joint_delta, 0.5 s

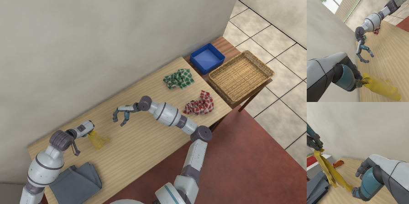R joints 79 56 -39 102 104 -59 26, 730 -185 203, -28 71 -65, 93 36 -1, 38, tips 22 29 153, 30 87 154, 6 87 154. L joints 118 36 -61 106 84 -78 -10, 724 4 358, 28 7 -96, -27 96 -1, 0, tips 21 -46 154, 30 -63 155, 11 -62 155. Torso joints 378. Base. Camera 175 -168 1500, 38 -22 -90, -56 -83 -4

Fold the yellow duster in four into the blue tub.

R459447520453581502434499t500500500i500501501m500501500 L490492513475569515326501t505461482i498525488m496512493 T499 B500500500
